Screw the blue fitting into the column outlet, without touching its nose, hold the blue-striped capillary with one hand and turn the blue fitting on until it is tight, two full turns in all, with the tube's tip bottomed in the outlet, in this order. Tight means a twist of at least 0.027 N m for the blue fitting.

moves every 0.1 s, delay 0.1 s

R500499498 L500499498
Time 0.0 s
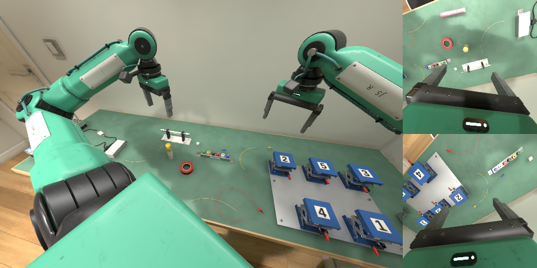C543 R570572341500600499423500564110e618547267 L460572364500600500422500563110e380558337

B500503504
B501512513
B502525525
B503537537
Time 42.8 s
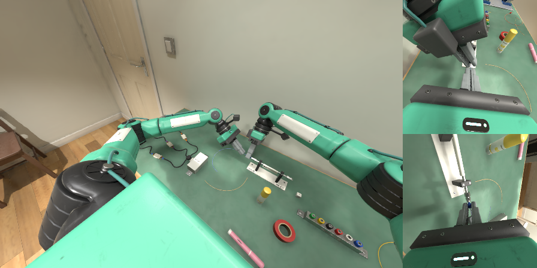C543 R554626346469587462445451432008e602566279 L548625353563558448437500423001e425598358

R500500499514500488500
R501500499518500485500e515478492
R501500500522500482500
R501499500524500481500
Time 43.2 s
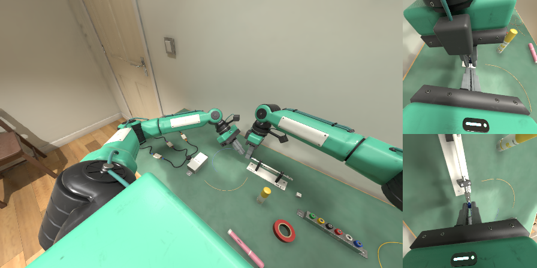C543 R555626346489598486438482424008e608557275 L548625353563558448437500423001e425598358

R501499500524500480500
R501499500524500481500e499470497
R501499500524500480500 L500499499e501500501
R501499499524501480500 Le501498501
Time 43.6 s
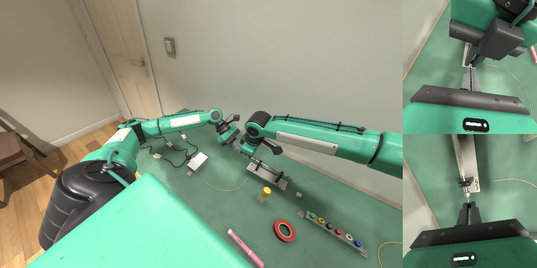C543 R555625347518596522440528425008e609543273 L548625354563558448437500423001e425598359

R501499499524501480500
R501498499523500481500
R501498499522500482500
R501498499519501484500
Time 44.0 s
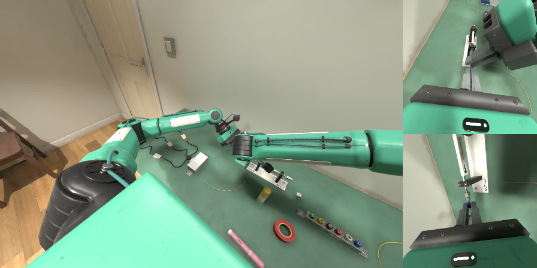C543 R556625348542574552453567442008e601537277 L548625353563558448437500423001e425598358

R501498499515501488500
R500499499510500492500
R500499498505500495500
R500499498502501498514
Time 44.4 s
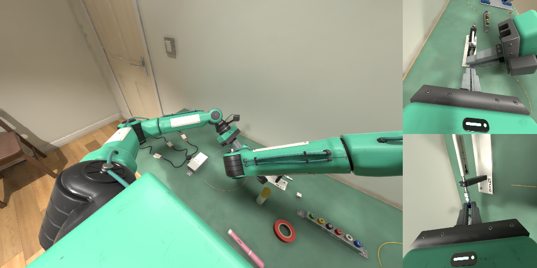C543 R556625348551559563463581454008e596538280 L548625353563558448437500423001e425598358

hold
hold
hold
R501499499499500501500
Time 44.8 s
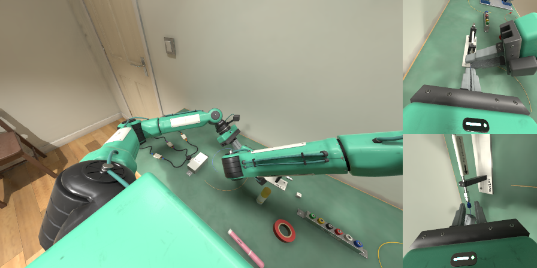C543 R555625348551558563463581455022e595538280 L548625353563558448437500423001e425598358

R501499499494500505500
R500500499488500510500
R500500498480500516500
R499501497473500522500
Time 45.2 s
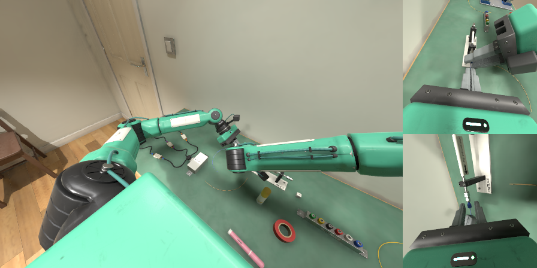C543 R556626347543574551453567442022e601538277 L548625353563558448437500423001e425598358

R499500497468500527500
R498500497466500529500
R498500497465499530500
R498500497465499530500
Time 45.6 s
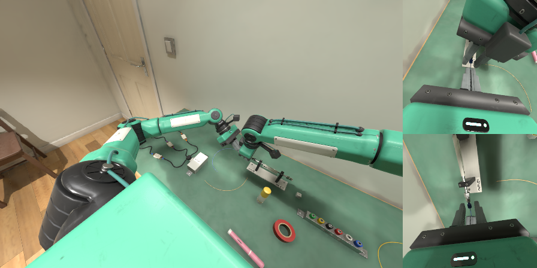C543 R555626347508599508437511423022e610548274 L548625354563558448437500423001e425598359

R498499497467500528500
R498499497470500525500e479537514
R497499496478499519500
R498499497485500513500
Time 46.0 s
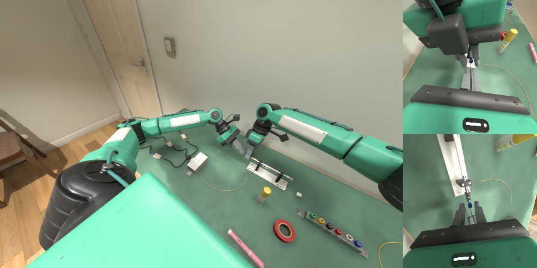C543 R554625346473590467443457430022e604562278 L548625353563558448437500423001e425597358

R499498497492500506500
R500499498497500502485
hold
hold
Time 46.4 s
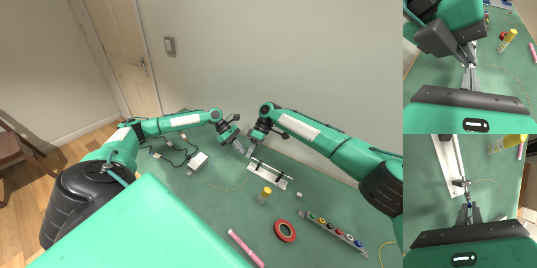C543 R554625346467586460446449433009e601565279 L548624353563558448437500423001e425597358

hold
R500499498501500499500
R500500499504500497497
R500500499509500493500
R501500499515500488500e514480492
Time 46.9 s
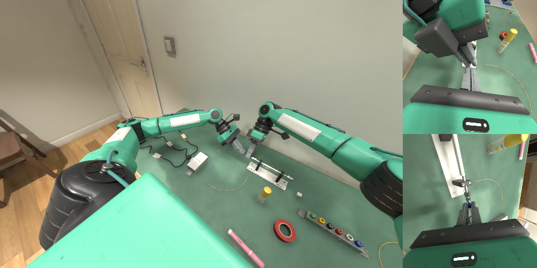C543 R554625346470588464444453432008e603563278 L548624353563558448437500423001e425597358

R501500499519500484500
R501500499522500482500
R501499499523500481500
R501499499524500480500e504469494
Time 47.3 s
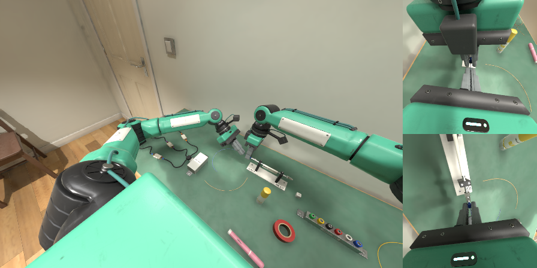C543 R555626347492599491437488423008e609552274 L548626353563558448437500423001e425598358

R501499499524500480500
R501499499524501480500
R501499499524501480500
R501499499524500480500
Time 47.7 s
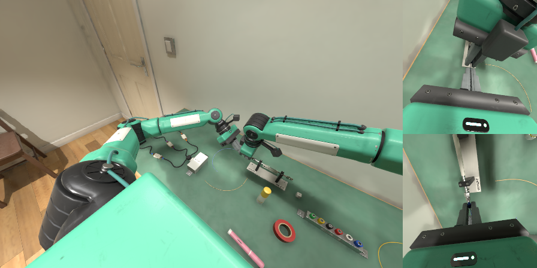C543 R555626347521594526440534427008e607540274 L548625353563558448437500423001e425598358

R501498499523500481500e476484511
R501499499522501482500
R501498499520501483500
R501498499515500487500
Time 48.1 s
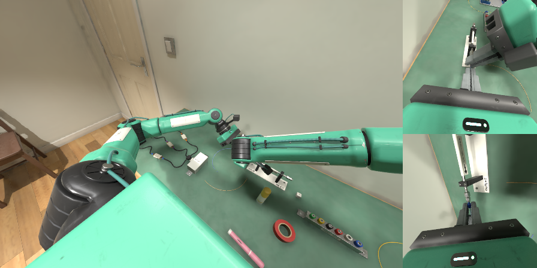C543 R556625348544571555455570445008e597535278 L548625353563558448437500423001e425598358

R501499498510500492500e490509507
R500499498505501496500
R500499498501501499514
R500499498500500500500
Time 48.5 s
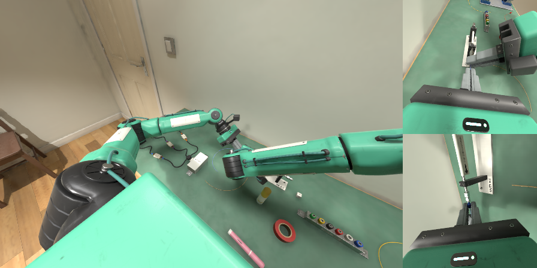C543 R556625348551558563463581455008e594537280 L548625353563558448437500423001e425598358

R500499498500500500500
hold
R500499499499500501500
R501499499494500505500
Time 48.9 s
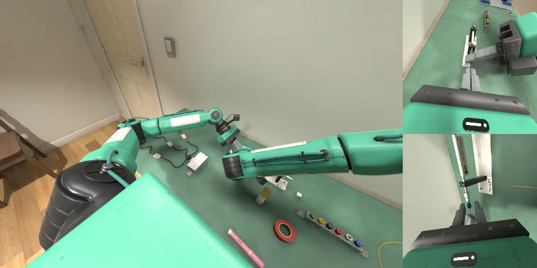C543 R556625347551559563463581455022e595537280 L548625353563558448437500423001e425598358

R501500498488500510500
R500500498480500516500
R499501498473500522500
R499500498468500527500
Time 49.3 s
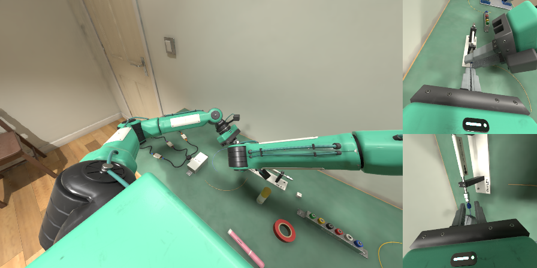C543 R555625347539579548451562439022e604538275 L548625354563558448437500423001e425598359

R498500497466500529500
R498499497465500530500
R498499497464500530500
R498500497467500528500
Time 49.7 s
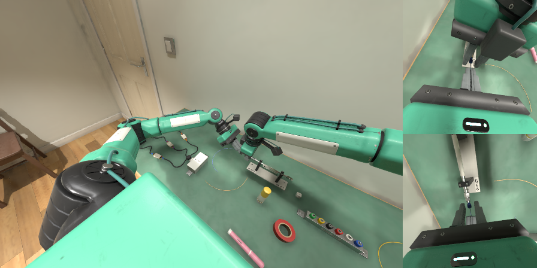C543 R555626347502600502436502423022e609551274 L548625354563558448437500423001e425598359

R497500496471499525500
R498499496478499519500
R499498497485500513500e481517511
R499498497492500506500
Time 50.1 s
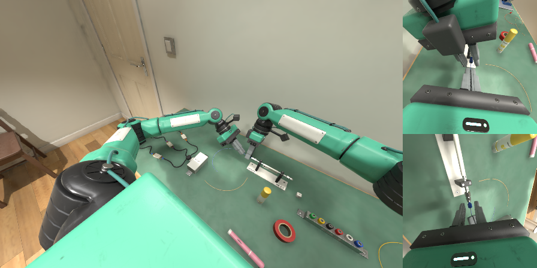C543 R554626346470589465444454431022e602564279 L548625353563558448437500423001e425597358

R500499498
hold
hold
R500499498500500500485
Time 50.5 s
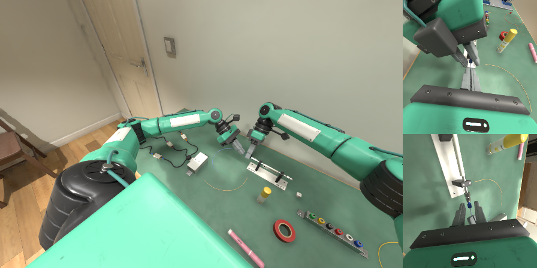C543 R554626346468586461446449433022e601564279 L548625353563558448437500423001e425598358

hold
hold
hold
R500499499501500499500
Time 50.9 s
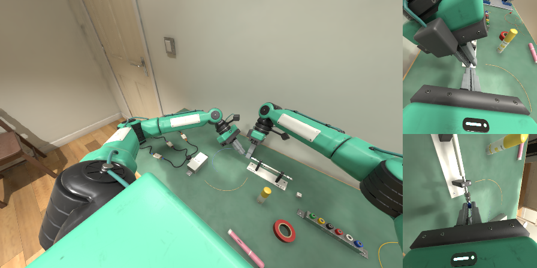C543 R554626346468586460446449433008e601564279 L548625353563558448437500423001e425598358

R500499499504500496500
R500499499509500493500 L501499498
R500500499514500489500
R501500499519500485500
